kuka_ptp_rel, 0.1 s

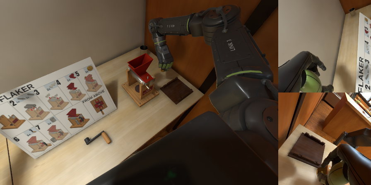R joints 95 43 -124 59 -62 102 12, 452 -404 919, 0 0 -100, -100 4 0, 6, tips 15 30 124, 16 58 125, 7 45 63, -10 42 57, -22 41 52. L joints 100 54 -86 78 104 -68 -19, 579 282 1130, 1 1 -100, -74 68 0, 25, tips 15 -19 125, 15 -74 125, 7 -43 74, -10 -41 66, -21 -39 60. Torso joints 460. Base. Head -29 56. Camera 86 -34 1417, 49 -27 -83, -49 -87 0

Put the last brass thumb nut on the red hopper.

R: PTP_REL {A1 1.81, A2 0.53, A3 -0.17, A4 2.94, A5 -1.84, A6 0.63, A7 -1.76}
R: GRIP(0.0)
L: GRIP(24.2)
